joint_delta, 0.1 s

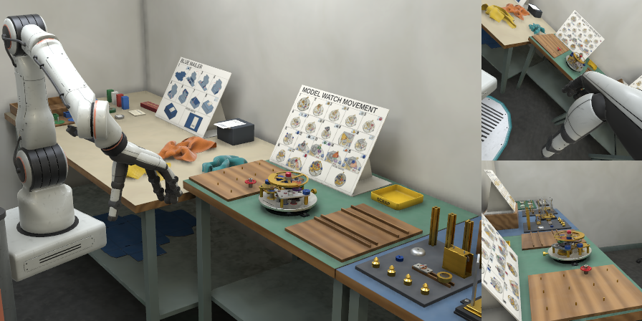R joints 101 -10 125 10 91 -141, 126 -335 165, 0 0 -100, 100 0 0, 136, tips 21 -15 175, 30 148 177, 6 149 178, -18 150 173, -40 147 146. Torso joints 469. Base. Camera -903 -1652 872, 69 64 -34, 68 -73 0

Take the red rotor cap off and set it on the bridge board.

R500501504503494499500 T527
